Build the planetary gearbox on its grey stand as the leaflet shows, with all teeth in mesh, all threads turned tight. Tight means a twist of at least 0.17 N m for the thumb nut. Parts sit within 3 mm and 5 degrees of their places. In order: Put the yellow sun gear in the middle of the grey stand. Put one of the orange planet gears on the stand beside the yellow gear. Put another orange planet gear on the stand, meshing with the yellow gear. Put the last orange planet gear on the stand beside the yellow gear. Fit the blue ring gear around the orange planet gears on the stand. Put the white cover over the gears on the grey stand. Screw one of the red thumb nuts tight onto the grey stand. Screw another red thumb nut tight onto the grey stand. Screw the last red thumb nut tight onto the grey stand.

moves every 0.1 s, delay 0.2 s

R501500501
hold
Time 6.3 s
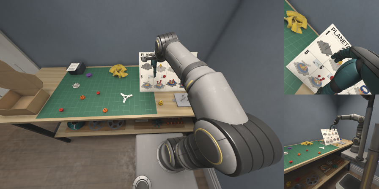C552 R518586362500600500497500600081t513490603i520589604m505590605e539546260

Ri501500500
Rm501500500
Ri502500500m502500500
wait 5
B500505500
B501518500
B501534501
B501545501
R497500500 B501548501
B501542500
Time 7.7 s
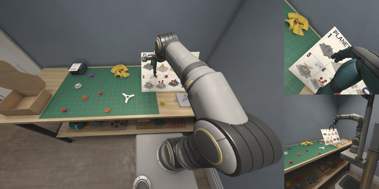C552 R518586362500600500497500600081t513490603i520589604m505590605e535546260

B501529500
hold
hold
hold
hold
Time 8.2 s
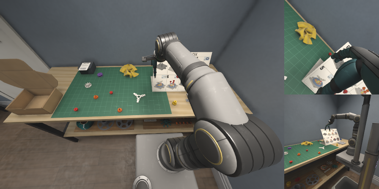C552 R519586362500600500497500600081t513490603i520589604m505590605e540546260

hold
hold
hold
R510510497500499500500t500503501i500494501m500497500
R520521492500497500500t500508501i500489501m500491500
R532532487500496500500t500511501i500486501m500488500
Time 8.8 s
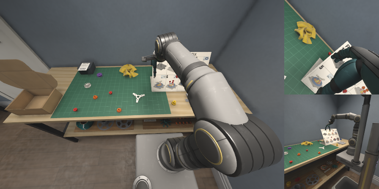C552 R518586362500600500497500600081t513490603i520589604m505590605e539546259

R538539485500495500500t500512500i500488500m500488500
R542544483500494500500t500511500i500489500m500488500
R543546483500494500500t500511500i500490500m500488500
R544546482500494500500t500513500i500489500m500488500
R544546482499494500500t500512500i500495500m500489500
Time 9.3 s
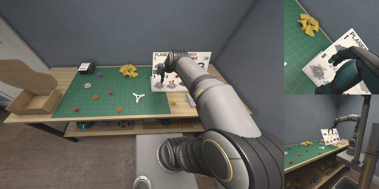C552 R533602356500600500489500599053t513505605i520569606m505572605e541547252

R543545482499494500500t500509500i500494500m500495500
R543546483500494500500t500503500i500497500m500496500
R541546484500494500500t500499500m500499500
R537545485500494499500t500506499i500495499m500495499
R528540489500495499500t500502500i500499500m500499500
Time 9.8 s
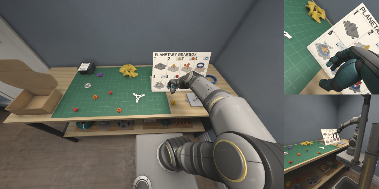C552 R551622348499600500480500598029t513518605i520560606m505561605e546547252

R518532493500496499500t500501500i500501500
R510520497i500502500
hold
hold
hold
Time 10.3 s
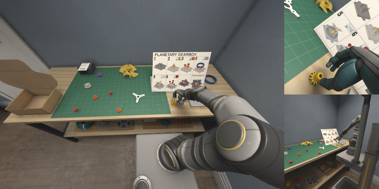C552 R561637344499600500474500597027t513520605i520559605m505559605e549547258

hold
hold
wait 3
R500506504
R500513507500499500500
R500518508
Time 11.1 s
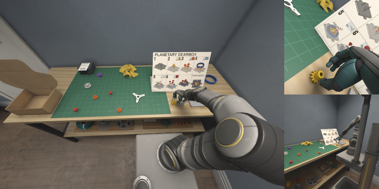C552 R561637344500600500474500597027t513520605i520559605m505559605e549547259

R500519507
R500518504
R500515502t500503500i500498500m500497500
R500510501t500506500i500495500m500495500
Rm500495500
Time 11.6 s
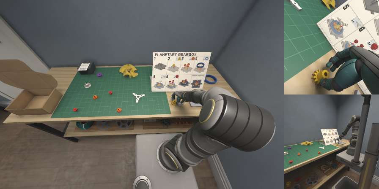C552 R561645346500600500473500596026t513520605i520559605m505559605e543546271

Rt500505500i500495500m500495500
Rt500505500i500495500m500495500
Ri500495500m500495500
Rt500502499i500499499m500499499
Rt500506498i499498499m500498498
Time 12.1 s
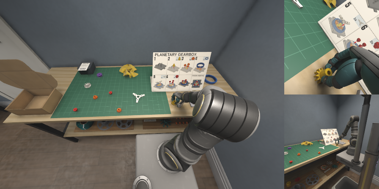C552 R561646346500600500474500596014t513525605i520552606m505552606e542546273

R501498501
R503489501t500507498m500497499
R507479502499502500500i500497499
R521469504500505500500
R536466506500507500500
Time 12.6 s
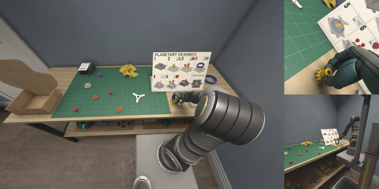C552 R562643346500600500474500597013t513527604i520553605m505552605e544546269

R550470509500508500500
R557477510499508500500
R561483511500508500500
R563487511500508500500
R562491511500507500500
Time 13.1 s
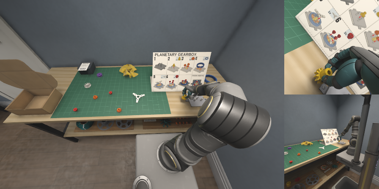C552 R582631350499600499485500599013t513527604i520552605m505552605e542547275

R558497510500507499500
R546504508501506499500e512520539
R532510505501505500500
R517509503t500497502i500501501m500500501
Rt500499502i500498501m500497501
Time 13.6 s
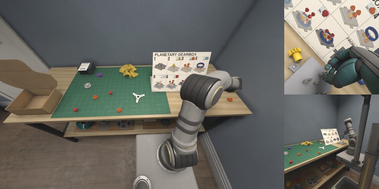C552 R605630353499600500495500600005t513532603i520550604m505549604e544555296

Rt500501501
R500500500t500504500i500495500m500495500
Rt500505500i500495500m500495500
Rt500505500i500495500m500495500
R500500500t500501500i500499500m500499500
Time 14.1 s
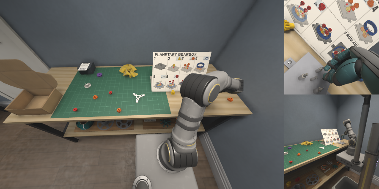C552 R607632354499600500496500600000t513533605i520546606m505545605e545556298

Rt500506498i499496499m500497498
Rt500506498m500496498
hold
Rt500504499i500498499m500498499
Rt500499500i501505501m499496497
Rt499484503i501519504m498490487
Rt499468502i498531502m499489472
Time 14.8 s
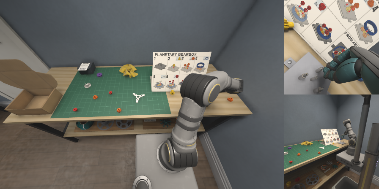C552 R607632354499600500496500600000t513536604i520543605m506542605e545556298

Rt498463499i493537497m499496465
Rt501471497m501504472
Rt501480496i496517496
Ri497510497
hold
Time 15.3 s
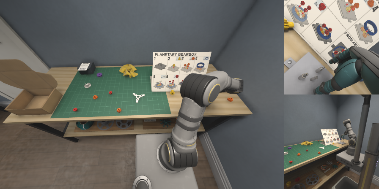C552 R607632354499600500496500600048t512497605i515581606m504535565e545556298

hold
Ri500502499
Rt500503501i500499500
R494500504499495500500t500510501i500494501
R484501508497486501500t500511501i500490500
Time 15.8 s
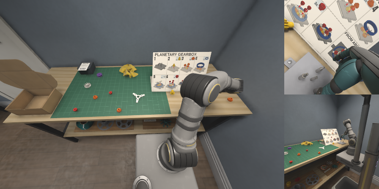C552 R607632354499600500496500600060t513489603i513587604m505536563e545556298

R471502514495476502500t500512500i500490500
R460503519494467503500t500511500
R453503522493461504500t500510500i500492499
R450503523493459506500t500506500i500497500
R450503523493458507500t500504500i500496500e502521525
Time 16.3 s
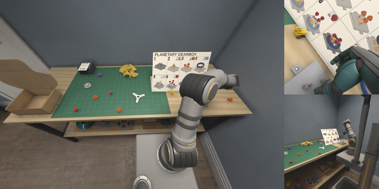C552 R596632358498600494466505594036t513506605i513573606m505536563e545559302

R450504523493459508500i500497500m500500499e502525527
R451506523494459509500t500504500i500495500m500500497e503529528
R452508522494461510500t500501500i500499500m500500499
R461512518495466509500m500500501
R472515512496473508500t500499500
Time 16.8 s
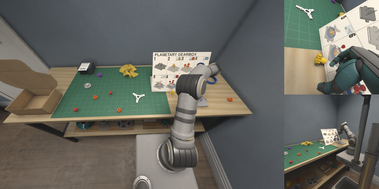C552 R574634368495598481416506554027t513512605i513566605m505536561e546570313

R485513506498483506500t500499500
R493508503
R498503501500497501500
R500500500
hold
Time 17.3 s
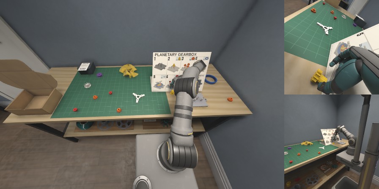C552 R564639372493597475403500525028t513511605i513567605m505536563e549579319

hold
hold
R498506498
R496511496
R495514495
R496514496
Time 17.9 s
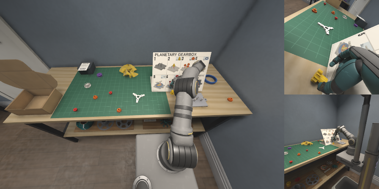C552 R564641372494597475403500525028t513511605i513567605m505536563e548578319

R498513496
R499513497
R499512497
R499512497
hold
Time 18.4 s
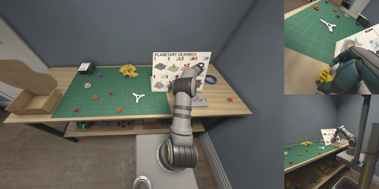C552 R562647370494597475403500525028t513511605i513567605m505536563e547579319

hold
hold
Rt500503500i500497500
Rt500505500i500495500
Rt500505500i500495500
Rt500505500i500495500
